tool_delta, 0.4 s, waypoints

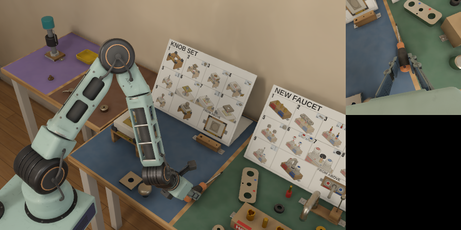R 75 1125 872, 40 82 41, 70 1 -71, 31. Base. Camera 1963, 1 66 75, 100 -1 0

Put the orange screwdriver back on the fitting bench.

R495500506500499500469
